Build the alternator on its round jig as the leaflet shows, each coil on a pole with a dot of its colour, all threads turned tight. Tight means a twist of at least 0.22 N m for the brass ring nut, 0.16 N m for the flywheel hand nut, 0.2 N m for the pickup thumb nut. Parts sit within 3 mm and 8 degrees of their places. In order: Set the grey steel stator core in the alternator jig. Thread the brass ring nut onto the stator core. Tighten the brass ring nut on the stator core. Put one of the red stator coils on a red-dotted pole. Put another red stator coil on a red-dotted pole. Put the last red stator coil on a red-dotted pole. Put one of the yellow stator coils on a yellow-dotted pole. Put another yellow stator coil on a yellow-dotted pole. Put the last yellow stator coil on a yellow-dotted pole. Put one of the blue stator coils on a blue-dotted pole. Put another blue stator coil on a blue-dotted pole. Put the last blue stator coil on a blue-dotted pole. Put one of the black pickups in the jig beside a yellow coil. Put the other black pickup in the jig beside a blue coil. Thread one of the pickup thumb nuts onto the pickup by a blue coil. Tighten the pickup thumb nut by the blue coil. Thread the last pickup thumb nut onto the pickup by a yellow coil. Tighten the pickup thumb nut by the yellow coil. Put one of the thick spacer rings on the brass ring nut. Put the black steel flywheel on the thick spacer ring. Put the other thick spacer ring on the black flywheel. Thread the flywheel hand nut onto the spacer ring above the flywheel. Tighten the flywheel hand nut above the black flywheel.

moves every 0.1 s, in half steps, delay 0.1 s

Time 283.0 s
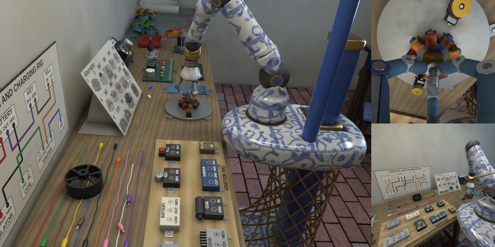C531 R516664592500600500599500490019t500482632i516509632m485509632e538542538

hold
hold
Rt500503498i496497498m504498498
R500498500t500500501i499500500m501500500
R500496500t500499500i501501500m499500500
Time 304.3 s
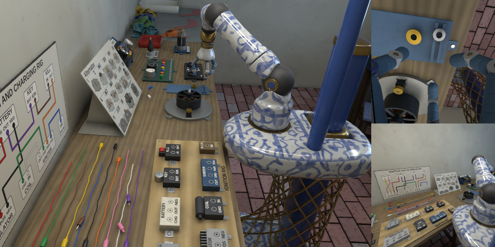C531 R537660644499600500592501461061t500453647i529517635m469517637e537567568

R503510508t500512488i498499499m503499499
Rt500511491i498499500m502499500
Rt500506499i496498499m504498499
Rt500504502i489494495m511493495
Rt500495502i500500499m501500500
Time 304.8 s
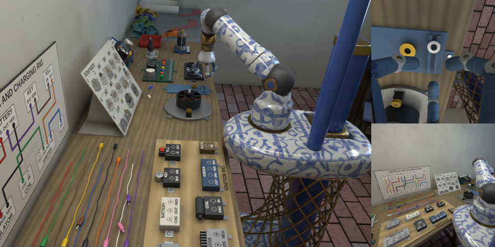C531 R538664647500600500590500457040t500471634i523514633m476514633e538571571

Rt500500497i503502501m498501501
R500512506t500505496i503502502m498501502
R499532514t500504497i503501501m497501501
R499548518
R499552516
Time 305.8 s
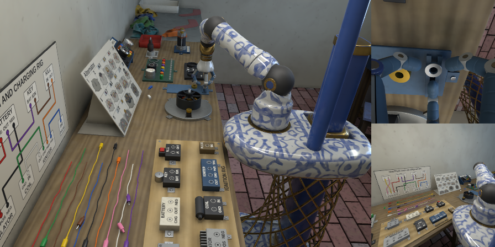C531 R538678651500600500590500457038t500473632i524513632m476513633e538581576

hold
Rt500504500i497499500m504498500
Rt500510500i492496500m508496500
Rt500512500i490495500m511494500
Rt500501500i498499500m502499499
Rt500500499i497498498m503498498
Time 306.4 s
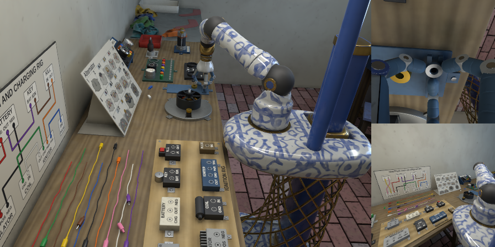C531 R538678651500600500590500457023t500481632i518510632m483510633e538581576

Rt500500498i497498497m504498497
Rt500503498i495497497m505497497
Rt500503499m505497498
Rt500504498i494497497m505497497
Rm506497497
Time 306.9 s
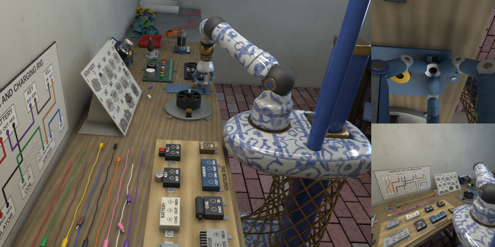C531 R538678651500600500590500457020t500481632i516509631m485508631e538581576

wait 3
R502502500
hold
hold
R500476496
R495452486t500507496i490495494m509494494
R485444455t500508496i489494493m511493493
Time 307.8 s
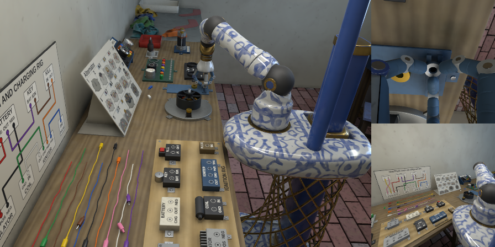C531 R538677651500600500590500457020t500481632i516509631m486509632e538579576

R475452426m511493492e471440432
R467456402t500508495i488494492e468436414
R464458392
R464456386
R464456386
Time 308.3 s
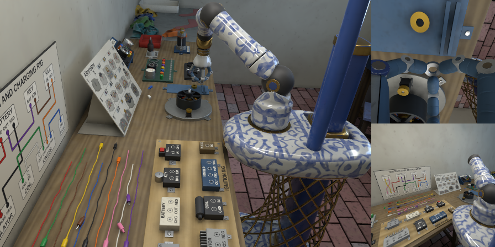C531 R531663631500600501590501457019t500481632i516508631m486508632e532563557

R462458386
R464460390
R467466400
R472472412
R477482431
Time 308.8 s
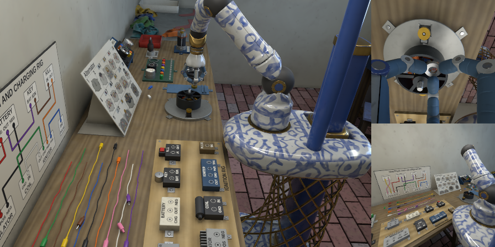C531 R521652602500600502590501457019t500481632i516508631m486508632e533548532

R484492451
R492500475
R497500492498500500500
hold
R500500500498500500500
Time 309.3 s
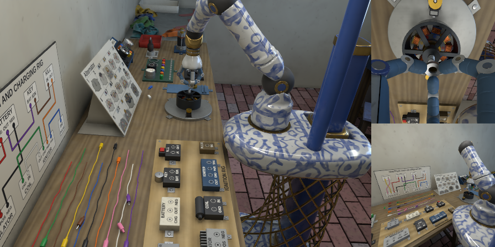C531 R517650591500600501590500457019t500481632i516508631m486508632e536544523

hold
hold
R498502500
R498506502i488495493
R498508502
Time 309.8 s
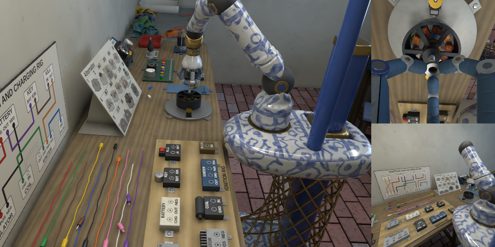C531 R517651591500600500590500457019t500481632i516508631m486508632e535544524

R498508502
R498508500502500500500
R498508500
R498508500
R500510502
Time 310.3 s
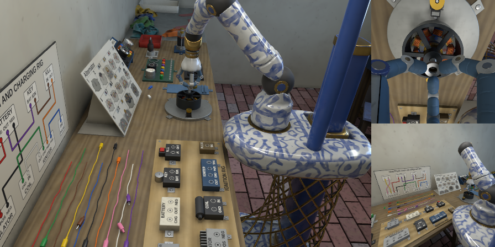C531 R517653591500600501590500457019t500481632i516508632m486508632e534545524

R500510502
R500510500
R500510500
R500512500
R500510500
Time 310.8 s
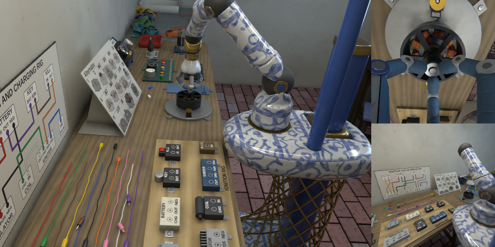C531 R517656592500600501590500457019t500481632i516508632m486508632e533547525

R500510500
R500510500
R500510500
R500506500
Ri487496492m510493492
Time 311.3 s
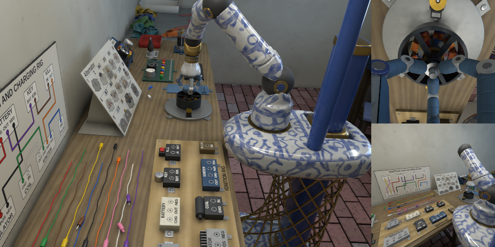C531 R517659591500600501590500457019t500481632i516508632m486508632e532548526

hold
hold
Rt500504497i494498496m506496496
R500498500t500499500i500499500m501500500
R500496500i501500500m500501500
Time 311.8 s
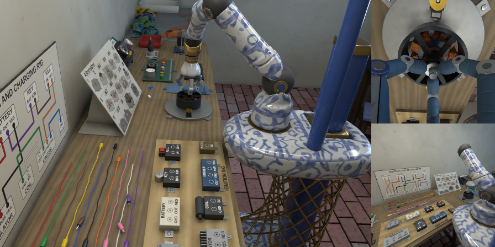C531 R517659591500600501590500457019t500481632i516509632m485508632e532548526

R500492502t500498500i502501500m499501500
R500472506t500497500i503502500m497502500
R503456518500496500500t500493500i506504500m493504500
R510466549500468498500t500490501i509505500m490506500
R512488581500436498500i507504501
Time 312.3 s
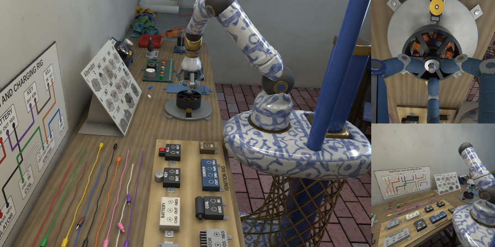C531 R517652594500600501592500461030t500476632i520511632m481511632e534546526

R513506593500410500500
R514512589500396500500t500499500i502502501
R514516581500390500500i501501500
R511516575500390500500
R511516573500390502500
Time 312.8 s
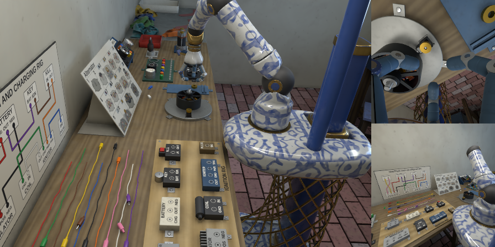C531 R521654617501600500589499547044t500470633i526515633m475515632e537550546

R511516573500388502500
R511516573500390500500
R511516575500390500500
R512520577500390502500e523544567
R512524581500392502500e525552566
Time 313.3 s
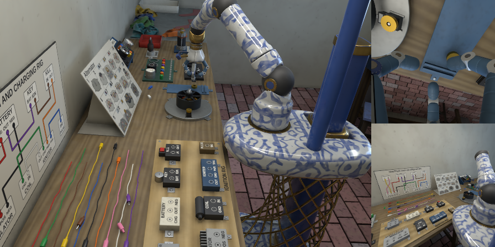C531 R524659637501600500505500600044t500470633i526515632m475515632e543558565

R509528572500410500500
R510530557500432500500
R506522532502462502500
R501508512502486502500
hold
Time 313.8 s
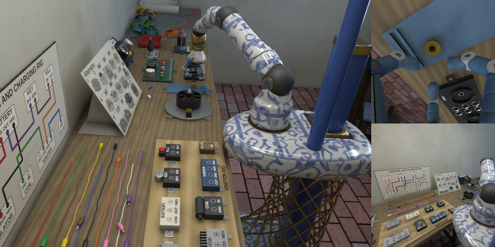C531 R527666652500600500446500584044t500470633i526515632m475515632e549571579

hold
R497520490
R497540482
R495550482
R495552488
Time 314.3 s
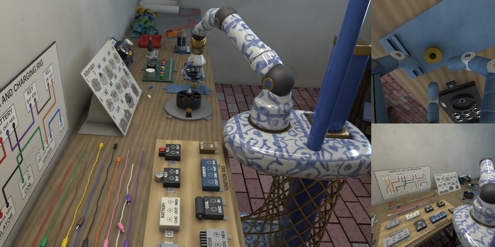C531 R526671650500600500446500584044t500470633i526515632m475515632e548571579

R497544492
R500532498
R500518500
hold
hold
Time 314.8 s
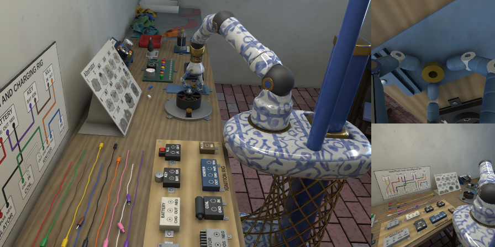C531 R526680649500600500446500584044t500470633i526515632m475515632e547576581

hold
Rt500507500i495497500m504497500
Rt500512500i490495500m509494500
Rt500502499i498499499m502499499
Rt500503498i496497497m504497498
Rt500504497i493496495m507496496
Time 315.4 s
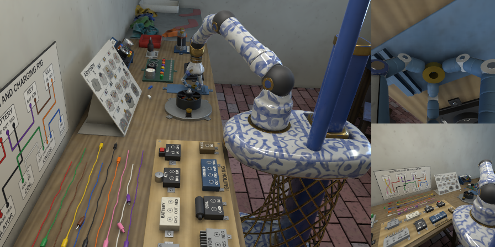C531 R526680649500600501446500584031t500477632i521512632m479512632e547576581

Rt500507497i492495496m508495496
hold
hold
hold
hold
R500474494500492500500i493496497
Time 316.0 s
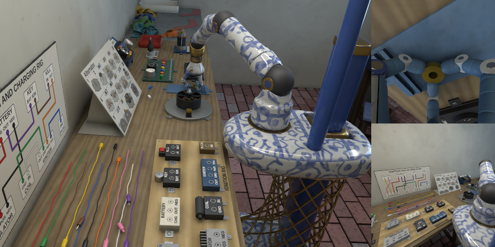C531 R526680649500600501446500584026t500479631i519510631m481510631e547576581

R499450488500476500500
R498442470500444500500
R495448454498414500500
R492456446498400500500
R492466446498398500500
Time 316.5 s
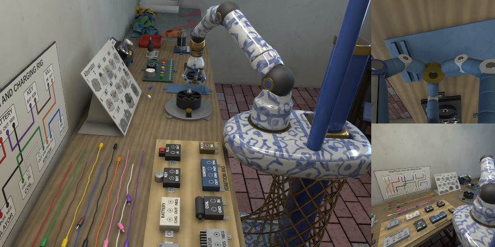C531 R525669643500600501418499557026t500479631i518510631m481510631e550565576

R492474446498396500500
R494478448500396500500
R494478448500396500500
R494480450500396498500
R493480452498396498500
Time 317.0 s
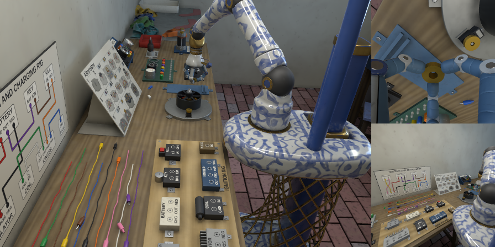C531 R523662629499600501406499466026t500479631i518510631m481510631e557552570

R493480452498396498500
R494482450498396500500
R494482450498396500500
R494480450498396500500
R494480450500396500500
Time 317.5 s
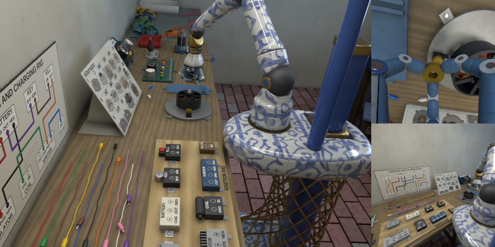C531 R521657616500600500475500403026t500479631i518510631m481510631e564545566

R494480446500396500500
R492478444498396500500
R492478440498398498500e531484492
R493480436498404498500e544490505
R494486444498424500500e545500517
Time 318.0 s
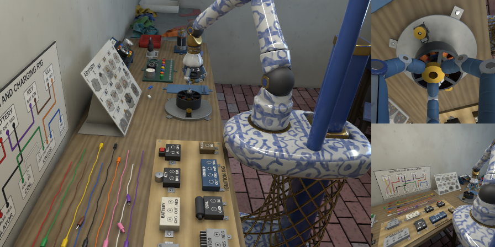C531 R518651601500600500566500425026t500479631i518510631m481510631e571539562

R495494458498452500500e538508523
R496500476500476500500e523508518
hold
R498500498498500500500
hold
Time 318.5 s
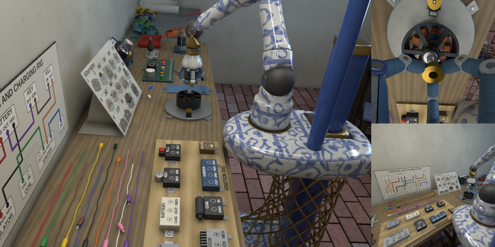C531 R517649591500600501590501457026t500479631i518510631m481510631e579540565

hold
hold
R500504500
R498508500e503508510
R498510502500500502500i493496496m506497498e507512516
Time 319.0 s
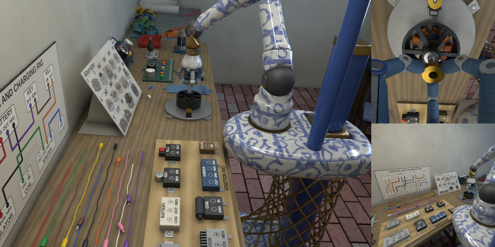C531 R517650591500600500590500457026t500479631i518510631m481510631e579540566

R498510502e507510516
R498510500e503510516
R496510500e503512514
R498508502e505512514
R500508500e505510514
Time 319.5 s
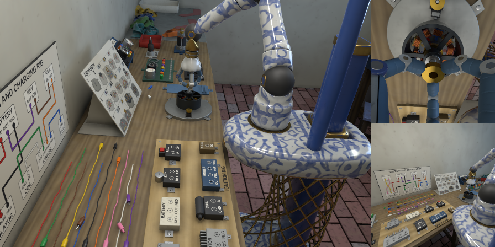C531 R516653592499600500590501457026t500479631i518511631m481511632e580543570

R500508500e505510514
R500508500e505510512
R500508500e505510512
R500508500e505510512
hold
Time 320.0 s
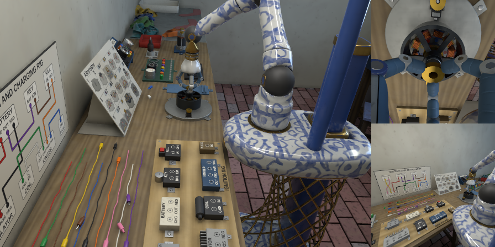C531 R516655592499600500590501457026t500479631i518511631m481510632e581546573

hold
R500502498500518500500t500505498i492495495m508496496
R500502498500538500500t500506497i491494494m509496495
R500502500500556500500
R500500500500572500500i490495494
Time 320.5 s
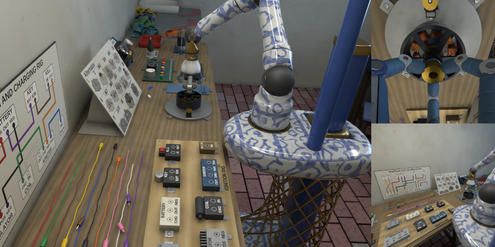C531 R516655592499600500581501441026t500479631i519510631m482511631e581546573

R500500500500592500500m508495495
R500500500500604500500
R500500500500610500500
R500502500500608500500
R500500500500608500500
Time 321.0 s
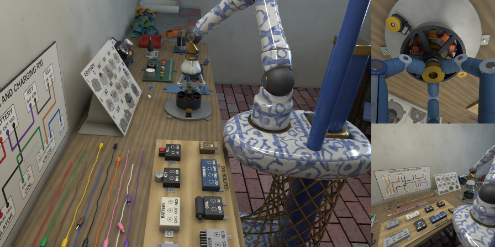C531 R516656592498600500504500400026t500479631i519510631m482511631e575542566

R500500500498608500500
R500500500498608500500
R500500500500610500500e481494481
R500500500500610498500
R500500500498610500500
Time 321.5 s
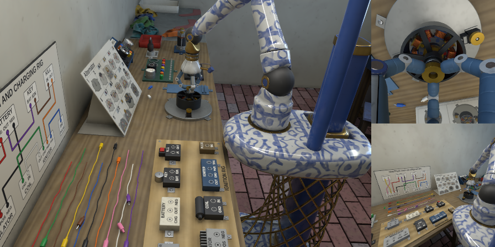C531 R516656592498600500418499443025t500479631i518510631m482511631e570539560

R500500500498610500500
R500500500500610500500
R500500500500608498500
R500500498498610500500
R500500500498610500500
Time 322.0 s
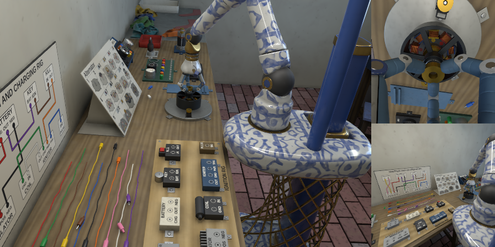C531 R516656592499600500408499540026t500479631i518510631m482511631e564537554

R500500500500610500500
R500500500500610500500i490496494m508494495
R500500500500608500500
R500500500498608500500
R500500500498610500500e485502487
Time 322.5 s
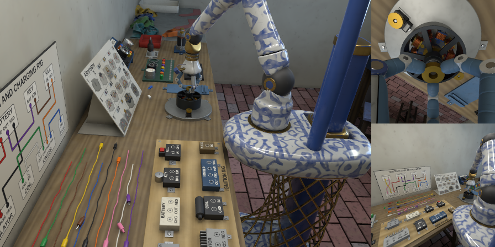C531 R516656592499600500485500599026t500479631i518510631m482510631e559537549

R500502500500610498500
R500502500500610498500
R500500498500610500500
R500500498500610500500
R500502500498608500500
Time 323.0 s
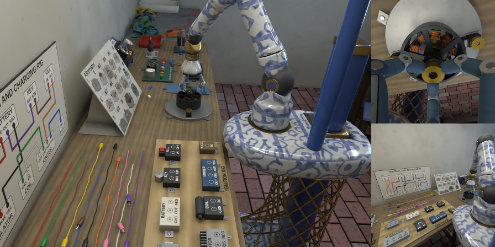C531 R516656592499600500577501564025t500479631i518510630m482510631e554537544

R500502500498610500500
R500500500500610498500
R500502498500608498500e481504483
R500502498500608500500
R500502500498608500500
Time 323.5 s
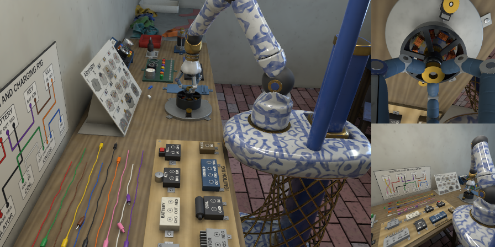C531 R516656592498600500595502469025t500479631i518510630m482510631e548538539

R500502498498610498500
R500502498498602498500e461520465
R500502498500564500500
R500500500500524500500
hold
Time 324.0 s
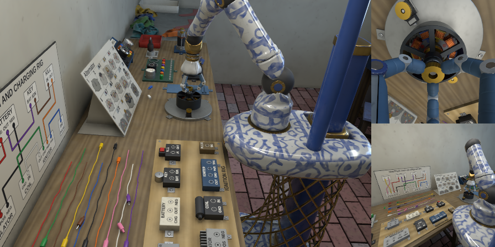C531 R516656592498600500544501410025t500479631i518510630m482510631e541541533

hold
R500502498500504496500t500505498i493497497m506496497e487506491
R500502498502500496500t500502499i497499499m502499499e479512483
R498502498502456498500t500499500i501500500m500501500e492504495
R500502498500408498500t500499500i501500500m499501500
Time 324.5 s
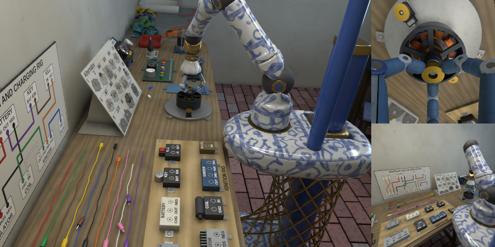C531 R516656592500600501547500412027t500478631i519511631m481510631e539542531

R500502500500386500500t500498500i501501500m498501500
R498500500500384500500t500498500i502501500m498501500
R500498500500382500500t500497500m497502500
R500498500498382500500i502501499m498501500
R500498500498384500500t500499500i501500499
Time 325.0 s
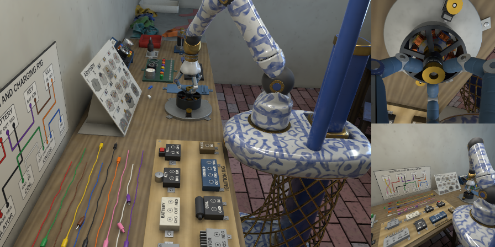C531 R516657591501600501600499496034t500475631i521512631m478512631e544540536

R500498500500382500500
R500498500500382500500t500499500i501500501m499501500
R500500500498382500500t500499501i501501502m499501501
R500500500498384500500
R500500500498384500500t500499501i501501501m499501501
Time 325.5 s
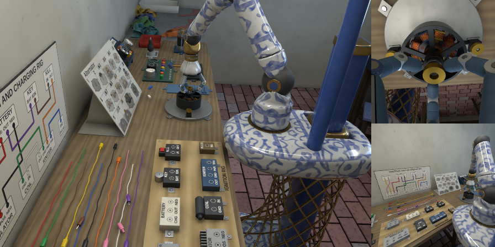C531 R516657591501600501549499587037t500473632i523513631m477513632e550538541

R500498500498384500500i501501501
R500498502498384500500
R500500502498384500500e526498524
R500500500500384500500
R500500500500384500500
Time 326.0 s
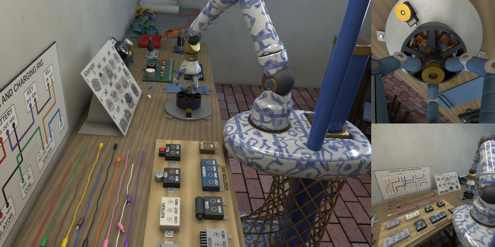C531 R516656591501600500446500584039t500473633i524514633m477513632e556537547

R500500500498384500500
R500500500498384500500
R500498500498382500500
R500498498498382498500
R500500500498382498500
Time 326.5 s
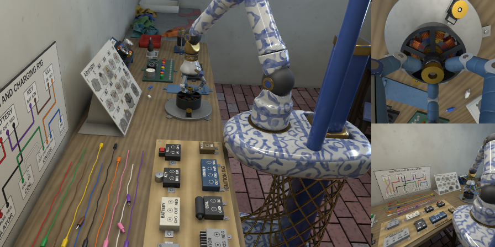C531 R516656591500600500400500492039t500473633i524514633m476513632e562537552

R500502500498384500500
R500500500498384500500e524506526
R500500500500382500500
R500500500500382500500
R500500500498382500500
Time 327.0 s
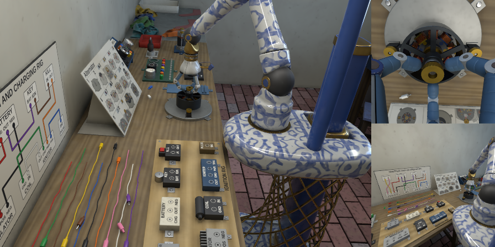C531 R516656591500600501461501408039t500473633i524514633m476513632e567539558

R500500500498382500500
R500500500498384500500e528514532
R500500498498384498500
R500498500498382498500
R500500500498390500500e531522536
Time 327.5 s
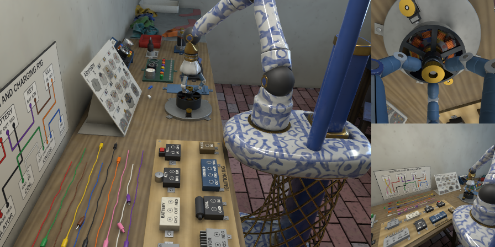C531 R516656591501600500563500423039t500473633i524514633m476513632e574542566

R500500500498430500500
hold
hold
hold
R502500502500502504500t500503500i498499500m502499500
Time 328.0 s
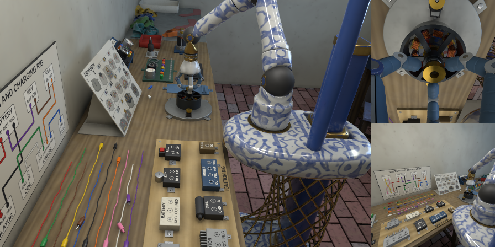C531 R516656591501600500589499455039t500473633i524514633m476513632e578545571

R502500502500504506500t500506500i493496500m507496500
R502500500500508504500t500505500i496497500m508495500
R500500500500510500500t500504500i496497500m504498500
R500500500500512500500t500499500i499499500m500500499
R500500500500518500500t500502498i494497497m504497497
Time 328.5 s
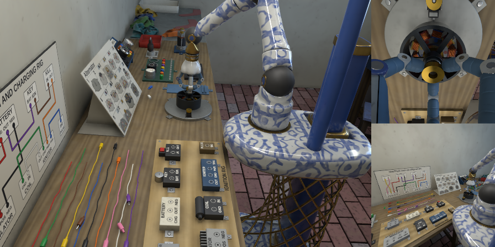C531 R516656592498600500587501450029t500477633i520511633m481511633e579544570

R500500500500528500500t500505496i490495494m509494494
R500500500500540500500i491496495m508494495
R500500500500560500500
R500498500500578500500t500504498i493497496m507495496
R500498500500592500500i492497496
